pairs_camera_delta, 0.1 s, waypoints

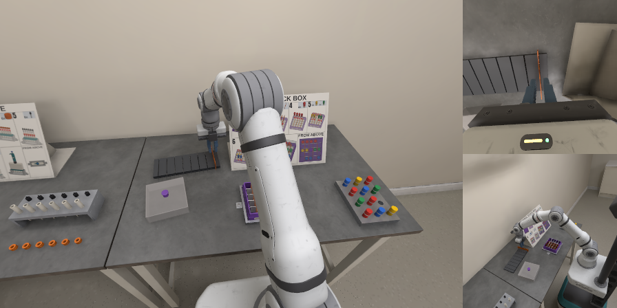R -79 -21 856, 0 74 68, 97 -16 17, 14. Base. Camera 1439, 0 -73 -68

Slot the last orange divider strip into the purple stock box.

position x=+0 y=+10 z=+10 rotation rx=+0.0 ry=+0.0 rz=+0.0
